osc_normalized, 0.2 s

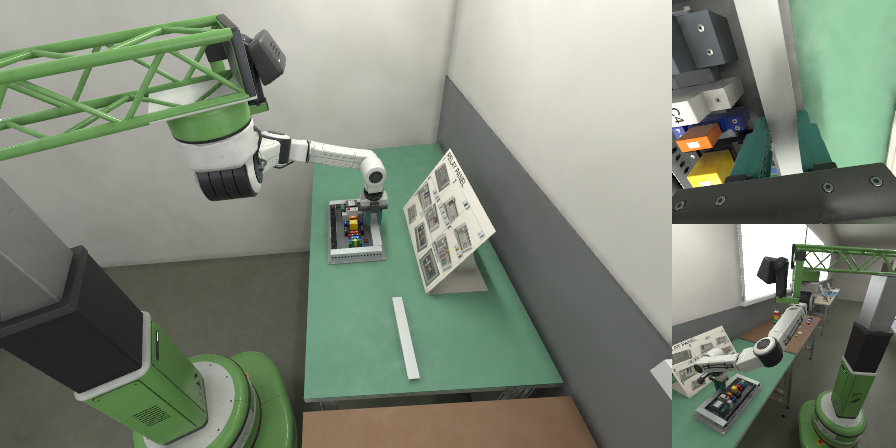R 763 202 41, 0 0 -100, 93 -37 0, 29. Base. Camera 336 -599 877, 24 69 -68, 91 -40 -9

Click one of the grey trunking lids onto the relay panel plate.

[0.000, 0.000, 0.000, 0.000, 0.000, 0.000, 0.06, 0.000, 0.000, 0.000]
